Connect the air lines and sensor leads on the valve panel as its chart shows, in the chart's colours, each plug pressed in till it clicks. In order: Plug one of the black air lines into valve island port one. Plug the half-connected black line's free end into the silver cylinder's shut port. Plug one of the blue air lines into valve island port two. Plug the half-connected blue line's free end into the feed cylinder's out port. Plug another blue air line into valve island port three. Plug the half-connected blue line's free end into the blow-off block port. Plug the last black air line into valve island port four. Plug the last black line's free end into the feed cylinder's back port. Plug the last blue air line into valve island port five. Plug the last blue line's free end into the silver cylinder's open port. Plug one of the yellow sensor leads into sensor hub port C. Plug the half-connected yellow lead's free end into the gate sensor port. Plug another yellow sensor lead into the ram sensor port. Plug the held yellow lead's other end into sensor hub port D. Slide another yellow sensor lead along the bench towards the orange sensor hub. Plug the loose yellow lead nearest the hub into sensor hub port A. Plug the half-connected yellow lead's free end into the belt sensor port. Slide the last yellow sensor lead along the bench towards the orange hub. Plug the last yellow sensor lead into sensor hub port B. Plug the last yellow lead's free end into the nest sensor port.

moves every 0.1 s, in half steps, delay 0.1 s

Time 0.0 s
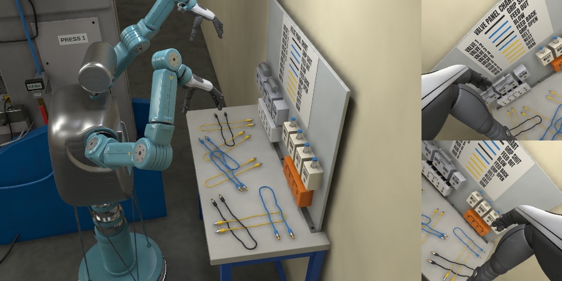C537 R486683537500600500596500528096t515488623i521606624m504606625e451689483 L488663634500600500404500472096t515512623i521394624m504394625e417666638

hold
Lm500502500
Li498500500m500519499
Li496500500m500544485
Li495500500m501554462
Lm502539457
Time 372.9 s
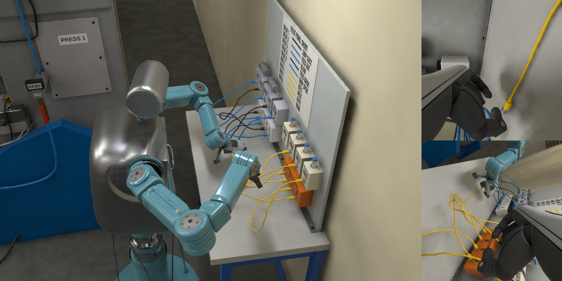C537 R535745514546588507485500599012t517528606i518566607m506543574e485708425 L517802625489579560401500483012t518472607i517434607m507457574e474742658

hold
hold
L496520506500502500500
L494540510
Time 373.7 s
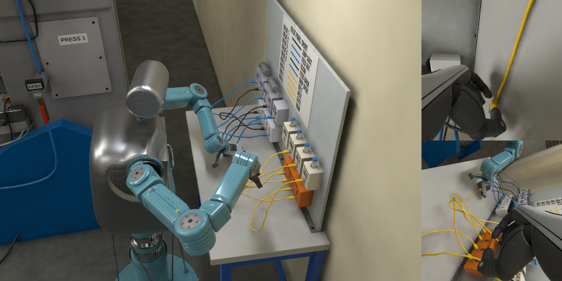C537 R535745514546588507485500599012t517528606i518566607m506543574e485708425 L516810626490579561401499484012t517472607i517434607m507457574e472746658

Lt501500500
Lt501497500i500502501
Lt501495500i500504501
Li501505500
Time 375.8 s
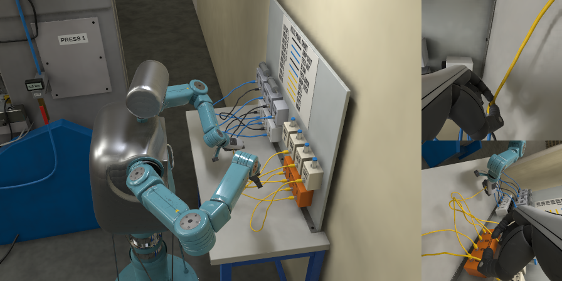C537 R535745514546588507485500599012t517528606i518566607m506543574e485708425 L516799624490579560401500484002t518467607i518443608m507457565e474741658

hold
Lm500499499
hold
L504482490
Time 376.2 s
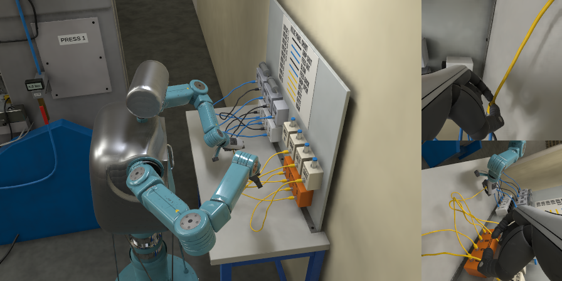C537 R535745514546588507485500599012t517528606i518566607m506543574e485708425 L516799624490579561401500484002t518467607i518443608m507456563e474741658

L513456472
L520430455e539470471
L524416445500502500500e551442462
L530410441498514500500e547412464
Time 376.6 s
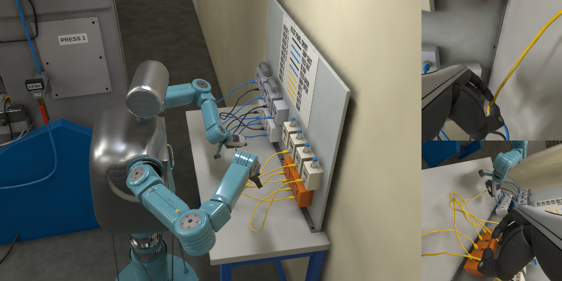C537 R535745514546588507485500599012t517528606i518566607m506543574e485708425 L519788618491579560401500485002t518467607i518443608m507456563e478738655

L534412441496528502500e531408475
L536426447494542504500t501490495i502509495e508430494
L536444457490554504500t501491495i502508496m500499499e485456519
L535456467488562502500t501489494i502510495e469470535
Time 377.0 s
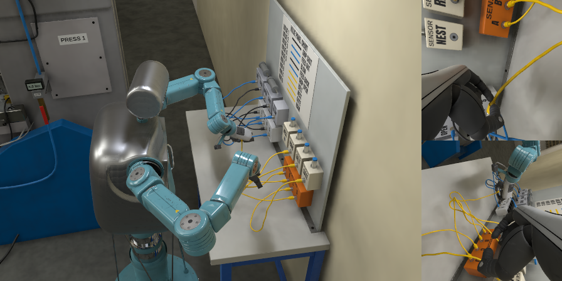C537 R535745514546588507485500599012t517528606i518566607m506543574e485708425 L527772606503581559400498507002t518467607i519443608m507456563e485722650

L533462471490564502500t501487493i502511493
L533462473490564504500t501486492i502513492
L533466473490564506500t501484490i502515490
L535466473490564506500t502482489i502516489
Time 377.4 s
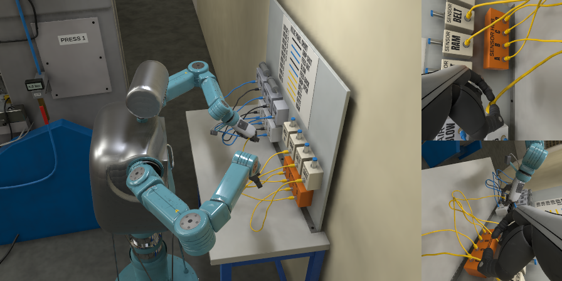C537 R535745514546588507485500599012t517528606i518566607m506543574e485708425 L534764599525585546414498551003t517466607i519443608m507455562e478716657

L535466473490564506500i503517489
L535466473492564508500
L535464473494564508500t503481488
L537464473494564508500
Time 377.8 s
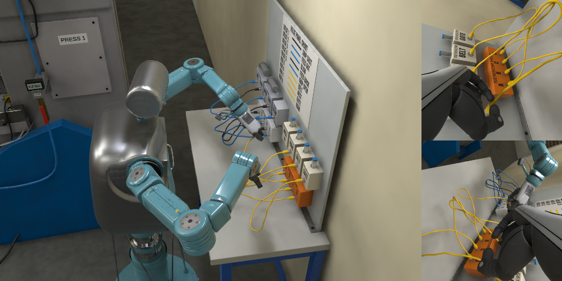C537 R535745514546588507485500599012t517528606i518566607m506543574e485708425 L542757593537589527445497584003t517466607i519443608m507455562e474714661

L537464473494562510500
L539486483494552508500
L542520498494538504500
L548540510498522502500e525528477
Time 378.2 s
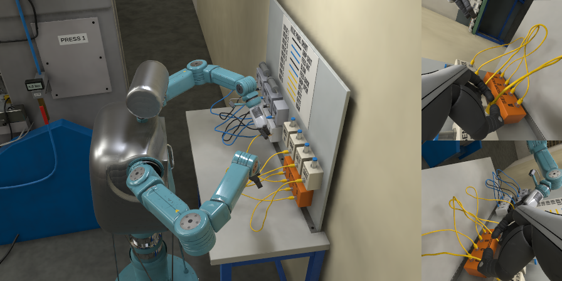C537 R535745514546588507485500599012t517528606i518566607m506543574e485708425 L550752587539592508482499598003t518466607i519443608m507455562e478714657

L554536512e525518473
L542522508e521510477
L520510503
L504502502
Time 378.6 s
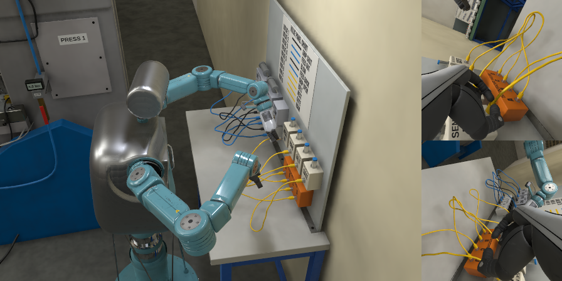C537 R535745514546588507485500599012t517528606i518566607m506543574e485708425 L559759589538592505489500599003t518466607i519443608m507455562e483719652

Lt501485491i502513492
Lt501489494i502509495m500500499
Lt500491495i500508496
Lt500494498i499506498m500500501
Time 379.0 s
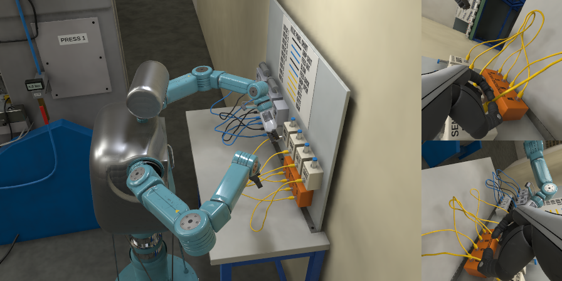C537 R535745514546588507485500599012t517528606i518566607m506543574e485708425 L559759589539592505489500599000t518462605i521447606m507455562e483719652

L500498498t501494497m500500501
L500498490
L503498486498500498500t501492496i501507496
L508498492
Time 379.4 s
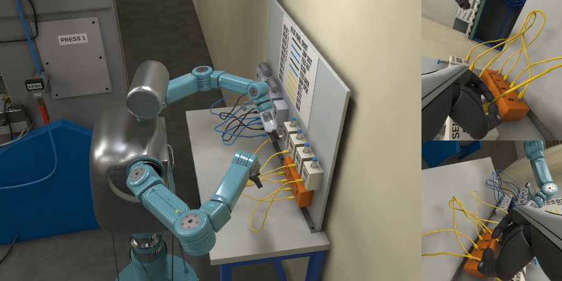C537 R535745514546588507485500599012t517528606i518566607m506543574e485708425 L559758588539592505489500599000t517463605i519447607m507455562e483719652

L512500500
L514500503
L514500503i502508496
Lt502489495i502510495
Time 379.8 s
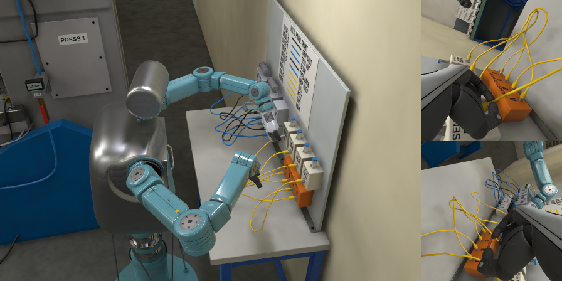C537 R535745514546588507485500599012t517528606i518566607m506543574e485708425 L561758588540592504489501599000t517463606i519447607m507455562e484720650

Lt501492496i501507496
Li500507496
hold
hold
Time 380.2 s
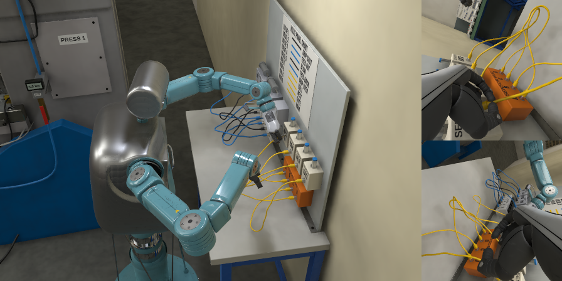C537 R535745514546588507485500599012t517528606i518566607m506543574e485708425 L562758588540592504489501599000t517462606i521447607m507455562e485720650

hold
hold
hold
hold
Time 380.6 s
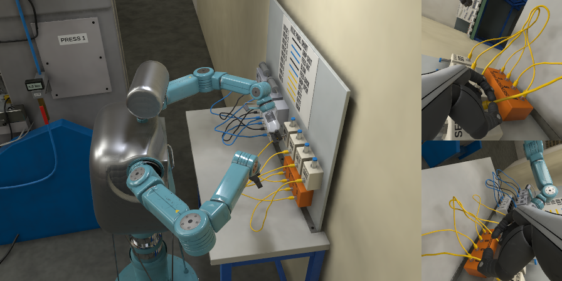C537 R535745514546588507485500599012t517528606i518566607m506543574e485708425 L562758588540592504489501599000t517462606i521447607m507455562e485720650

L480500497502490498500
L458500494502478496500
L442498494502468492500t501491495i499508495
L436500496504464492500t502489494i500510494
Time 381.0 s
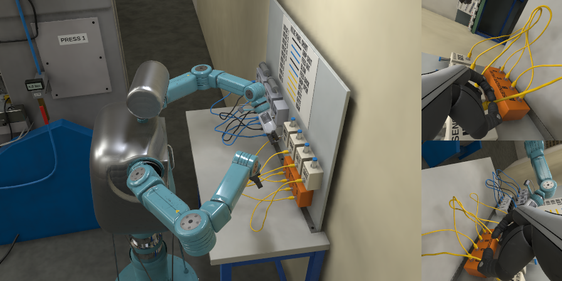C537 R535745514546588507485500599012t517528606i518566607m506543574e485708425 L557758587541591509478500598000t517462606i521447607m507455562e482718653

L438500502504464492500t502487493i501512493e469472529
L442500512502462492500t503486492i503513492e471480525
L447500528502462492500t503484490i503514490e471492525
L451500538504462492500t503482489i503516489e471494525
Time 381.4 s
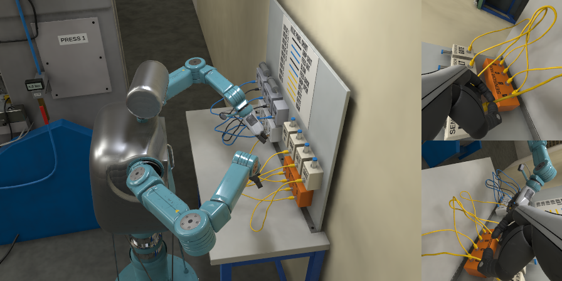C537 R535745514546588507485500599012t517528606i518566607m506543574e485708425 L544758589543587523453499589000t517462606i519448607m507455562e475713660

L454502546506462492500
L456510546506462492500i503516489
L460536545506462494500
L467562539506464494500
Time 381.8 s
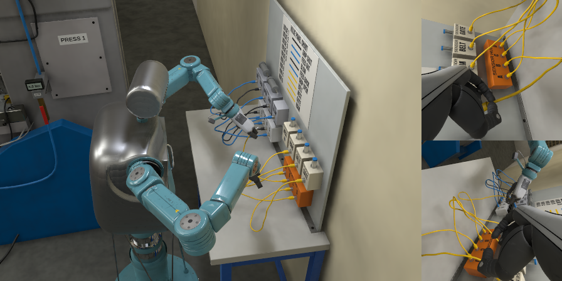C537 R535745514546588507485500599012t517528606i518566607m506543574e485708425 L534760599540584538431500573000t517461605i520448607m507455562e469713665

L477588525506472496500
L487606514504478496500
L496614504504484498500e523562481
L500612500504486498500t503486493i503513492e523560477
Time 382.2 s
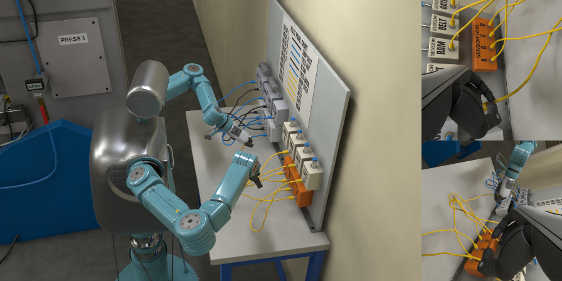C537 R535745514546588507485500599012t517528606i518566607m506543574e485708425 L530778604534581548418500558000t517461605i519448607m507455562e470723664

L500600500502490498500t503486492e517556477
L498588500502494498500t503484491i503515490e511550480
L498574500502496500500t504482489i504516488
L500562498t503486492i503513491
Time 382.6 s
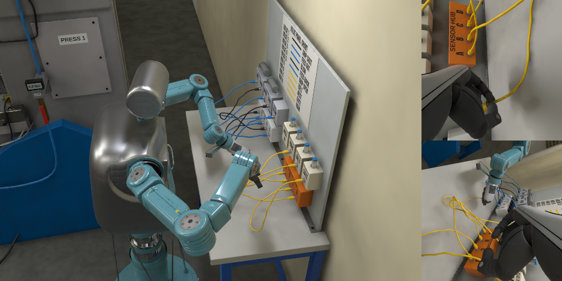C537 R535745514546588507485500599012t517528606i518566607m506543574e485708425 L530799605531580551415500552000t516461606i519448608m507455562e474735660

L500556500t502490495i502510494m500500499
L500550500t502492496i502508496
L500532500
L500512500500500498500i500508495m500500501
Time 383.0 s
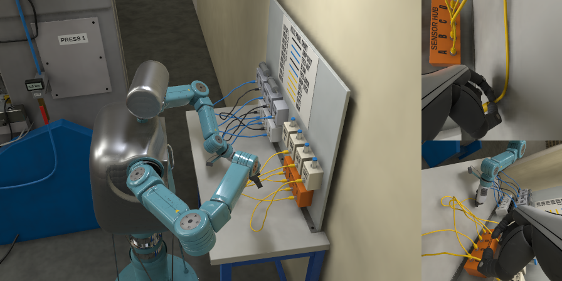C537 R535745514546588507485500599012t517528606i518566607m506543574e485708425 L530810605531580552414499552000t517461606i523448608m507455562e474742657

Lt502491495i497507495
Lt501494497i496504497m500501502
Lt501496499i496502499m500501503
Lt501497499i498502499m500501503
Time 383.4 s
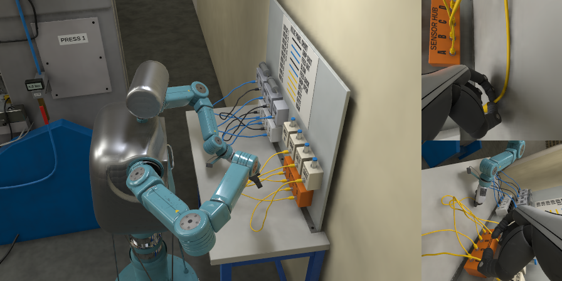C537 R535745514546588507485500599012t517528606i518566607m506543574e485708425 L530810604531580551414500552000t516461606i520448608m507455563e474743657

Lt502502500i499496499m500501505
Lt502509501i499487500
Lt501511499i498485499m500500507
Lt500510500i498488500
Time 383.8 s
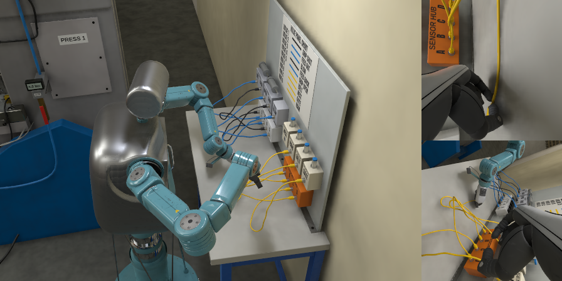C537 R535745514546588507485500599012t517528606i518566607m506543574e485708425 L530810605531580552414500552004t517467607i518439608m507457569e474743657

Lt500507501i499494500m500500504
Lt500503500i500498500
hold
L500492500
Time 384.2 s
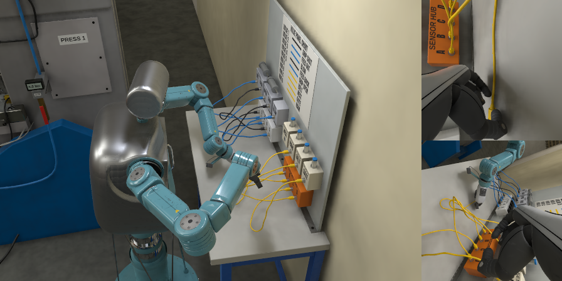C537 R535745514546588507485500599012t517528606i518566607m506543574e485708425 L530810605531580552414500552017t517475606i517430608m507457574e474743657

L500472500
L500454500e502470508
L500446500e504464508
L500454500
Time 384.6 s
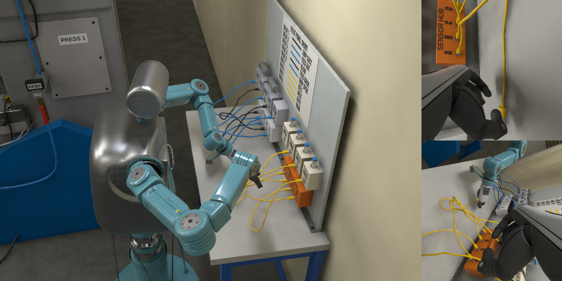C537 R535745514546588507485500599012t517528606i518566607m506543574e485708425 L530804605531580552414500552017t517475606i517430608m507457574e474740658

L500474500
hold
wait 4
L500502500
hold
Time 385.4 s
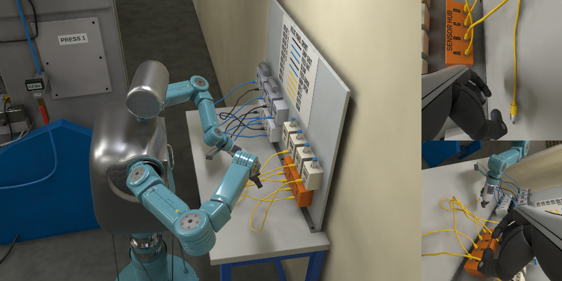C537 R535745514546588507485500599012t517528606i518566607m506543574e485708425 L530799605531580552414500552017t517475606i517430608m507457574e474736659

hold
hold
L500502502500490500500t500497500i500504500
L500504504500480500500t500496500i500504499
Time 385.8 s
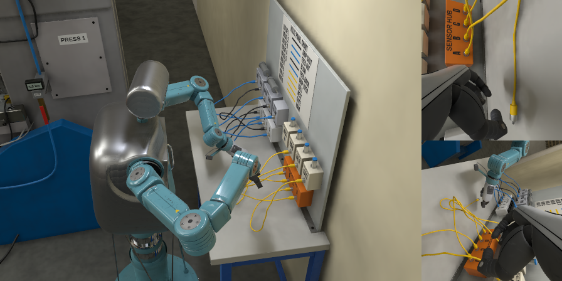C537 R535745514546588507485500599012t517528606i518566607m506543574e485708425 L530799605531580552414500551017t517475606i517431608m507457574e475736659

L500506506500474500500t500499500i500502500
L502506508500470500500t500498499i500503499
L502506508500466500500t501493497i502508497m500500497
L502506508502466500500t500501500i500501500m499500500
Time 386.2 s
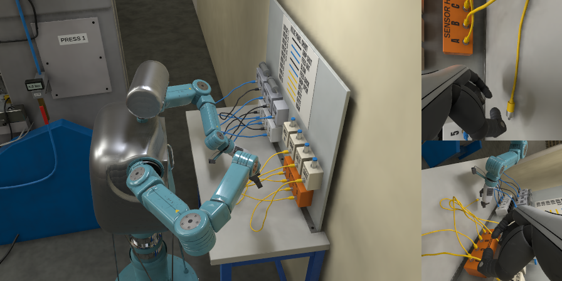C537 R535745514546588507485500599012t517528606i518566607m506543574e485708425 L530800606520580557406500533011t517472605i518435607m507457574e477739655

L500506508502466500500t500502501i499497501e521512471
L500508508502468500500t500503502m500500502
L502504508500470498500
L502504506500476500500
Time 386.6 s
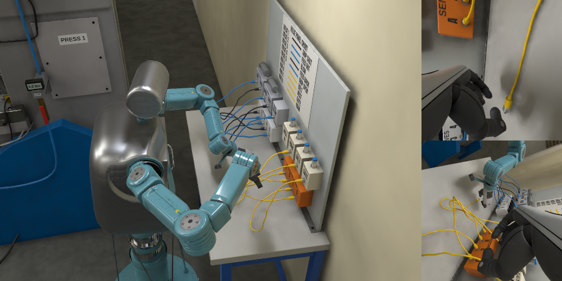C537 R535745514546588507485500599012t517528606i518566607m506543574e485708425 L529802608506579561401500510011t517472606i517434607m506457574e481742650

L500504504500486500500
L500502502
hold
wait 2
L500518500502500500500
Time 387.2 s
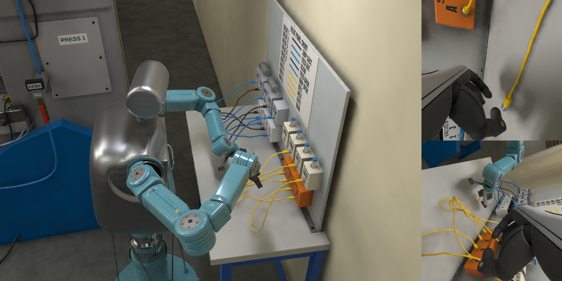C537 R535745514546588507485500599012t517528606i518566607m506543574e485708425 L529802609501579561400500501012t517472606i517434607m506457574e482744647

L500538500502498500500
L500544500
L500536500
L500520500
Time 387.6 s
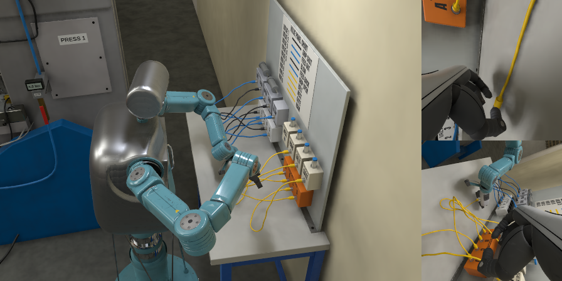C537 R535745514546588507485500599012t517528606i518566607m506543574e485708425 L529808609500579562400500500012t517472606i517434607m506457574e482747646

L500508500
hold
Lt500497500i500502500
Lt501495500i501504500
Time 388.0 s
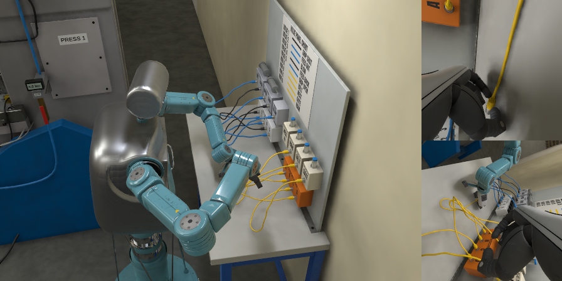C537 R535745514546588507485500599012t517528606i518566607m506543574e485708425 L529811609500579562400500500011t517472606i517434607m506457574e482749645

hold
Li501504500
Li500504501
Lt500499500i500504501
